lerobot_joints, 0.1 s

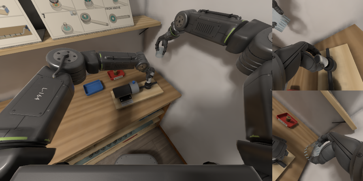R joints 111 28 -112 61 111 -52 1, 689 -156 260, -1 0 -100, 88 47 -1, 45, tips 13 10 104, 19 68 105, 5 67 105, -9 36 47, -18 35 42. L joints 96 7 -109 73 80 -41 36, 600 -93 112, 0 0 -100, -77 64 0, 26, tips 13 -18 104, 20 -57 105, 5 -58 105, -8 -35 47, -18 -35 43. Torso joints 729. Base. Head 0 50. Camera 132 -1 544, 64 0 -77, 0 -100 0
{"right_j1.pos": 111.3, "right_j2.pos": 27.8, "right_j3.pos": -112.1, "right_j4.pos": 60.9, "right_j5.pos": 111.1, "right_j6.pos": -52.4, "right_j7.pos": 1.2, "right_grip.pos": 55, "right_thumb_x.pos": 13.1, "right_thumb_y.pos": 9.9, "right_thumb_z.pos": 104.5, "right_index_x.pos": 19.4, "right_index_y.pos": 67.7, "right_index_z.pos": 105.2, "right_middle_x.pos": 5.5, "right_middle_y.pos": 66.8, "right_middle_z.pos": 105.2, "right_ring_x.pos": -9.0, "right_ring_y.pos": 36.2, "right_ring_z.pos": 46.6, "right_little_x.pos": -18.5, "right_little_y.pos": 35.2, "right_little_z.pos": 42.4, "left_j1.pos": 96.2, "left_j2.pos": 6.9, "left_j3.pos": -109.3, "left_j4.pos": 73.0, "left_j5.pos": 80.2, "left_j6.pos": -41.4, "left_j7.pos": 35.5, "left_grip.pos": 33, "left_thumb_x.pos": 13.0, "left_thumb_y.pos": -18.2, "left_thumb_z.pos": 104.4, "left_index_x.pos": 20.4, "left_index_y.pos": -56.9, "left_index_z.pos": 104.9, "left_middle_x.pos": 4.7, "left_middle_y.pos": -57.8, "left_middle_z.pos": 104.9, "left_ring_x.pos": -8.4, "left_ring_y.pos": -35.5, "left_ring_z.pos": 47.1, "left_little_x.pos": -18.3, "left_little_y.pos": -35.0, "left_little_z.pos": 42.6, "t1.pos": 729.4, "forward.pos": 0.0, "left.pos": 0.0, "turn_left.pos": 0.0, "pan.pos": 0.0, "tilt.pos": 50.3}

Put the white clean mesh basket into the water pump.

{"right_j1.pos": 111.3, "right_j2.pos": 27.8, "right_j3.pos": -112.1, "right_j4.pos": 60.9, "right_j5.pos": 111.1, "right_j6.pos": -52.5, "right_j7.pos": 1.2, "right_grip.pos": 37, "right_thumb_x.pos": 14.2, "right_thumb_y.pos": 33.8, "right_thumb_z.pos": 99.6, "right_index_x.pos": 18.3, "right_index_y.pos": 55.6, "right_index_z.pos": 103.4, "right_middle_x.pos": 5.1, "right_middle_y.pos": 54.9, "right_middle_z.pos": 102.3, "right_ring_x.pos": -9.2, "right_ring_y.pos": 36.4, "right_ring_z.pos": 46.3, "right_little_x.pos": -18.1, "right_little_y.pos": 35.1, "right_little_z.pos": 42.4, "left_j1.pos": 96.3, "left_j2.pos": 7.0, "left_j3.pos": -109.3, "left_j4.pos": 73.2, "left_j5.pos": 80.1, "left_j6.pos": -41.4, "left_j7.pos": 35.7, "left_grip.pos": 14, "left_thumb_x.pos": 13.8, "left_thumb_y.pos": -31.0, "left_thumb_z.pos": 101.6, "left_index_x.pos": 19.5, "left_index_y.pos": -51.2, "left_index_z.pos": 103.5, "left_middle_x.pos": 4.5, "left_middle_y.pos": -51.2, "left_middle_z.pos": 102.5, "left_ring_x.pos": -8.5, "left_ring_y.pos": -35.6, "left_ring_z.pos": 47.0, "left_little_x.pos": -18.0, "left_little_y.pos": -35.1, "left_little_z.pos": 42.5, "t1.pos": 729.4, "forward.pos": 0.1, "left.pos": 0.0, "turn_left.pos": 0.0, "pan.pos": -0.1, "tilt.pos": 50.3}
